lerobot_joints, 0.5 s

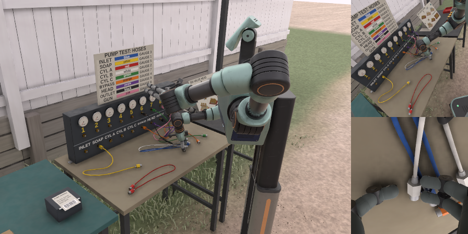R joints -19 39 105 25 -98 100, 269 -461 8, -24 -24 -94, 2 -97 24, 28, tips 0 -23 129, 12 22 131, -12 22 130. L joints 2 137 135 36 50 133, 351 101 553, 4 -94 -34, -91 11 -40, 126, tips 0 102 126, 12 -103 129, -12 -103 129. Torso joints 828. Base. Camera 330 1204 981, 0 -91 -42, -100 -2 3
{"right_j1.pos": -19.5, "right_j2.pos": 39.1, "right_j3.pos": 105.1, "right_j4.pos": 25.4, "right_j5.pos": -98.5, "right_j6.pos": 99.8, "right_grip.pos": 22, "right_thumb_x.pos": 0.0, "right_thumb_y.pos": -23.0, "right_thumb_z.pos": 129.0, "right_index_x.pos": 11.5, "right_index_y.pos": 22.0, "right_index_z.pos": 130.7, "right_middle_x.pos": -11.5, "right_middle_y.pos": 22.4, "right_middle_z.pos": 130.0, "left_j1.pos": 2.0, "left_j2.pos": 136.8, "left_j3.pos": 134.9, "left_j4.pos": 36.2, "left_j5.pos": 49.6, "left_j6.pos": 132.7, "left_grip.pos": 100, "left_thumb_x.pos": 0.0, "left_thumb_y.pos": 102.2, "left_thumb_z.pos": 125.6, "left_index_x.pos": 11.5, "left_index_y.pos": -102.7, "left_index_z.pos": 128.6, "left_middle_x.pos": -11.5, "left_middle_y.pos": -102.7, "left_middle_z.pos": 128.6, "t1.pos": 828.5, "forward.pos": 0.0, "left.pos": 0.0, "turn_left.pos": 0.0}

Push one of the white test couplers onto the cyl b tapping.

{"right_j1.pos": -20.6, "right_j2.pos": 44.4, "right_j3.pos": 102.4, "right_j4.pos": 40.2, "right_j5.pos": -92.6, "right_j6.pos": 98.5, "right_grip.pos": 17, "right_thumb_x.pos": 0.0, "right_thumb_y.pos": -18.1, "right_thumb_z.pos": 129.0, "right_index_x.pos": 11.5, "right_index_y.pos": 17.1, "right_index_z.pos": 130.7, "right_middle_x.pos": -11.5, "right_middle_y.pos": 18.7, "right_middle_z.pos": 130.4, "left_j1.pos": 1.9, "left_j2.pos": 137.5, "left_j3.pos": 134.9, "left_j4.pos": 37.0, "left_j5.pos": 49.9, "left_j6.pos": 132.2, "left_grip.pos": 100, "left_thumb_x.pos": 0.0, "left_thumb_y.pos": 101.9, "left_thumb_z.pos": 125.3, "left_index_x.pos": 11.5, "left_index_y.pos": -102.6, "left_index_z.pos": 128.4, "left_middle_x.pos": -11.5, "left_middle_y.pos": -102.6, "left_middle_z.pos": 128.4, "t1.pos": 828.1, "forward.pos": 0.0, "left.pos": -0.1, "turn_left.pos": 0.0}
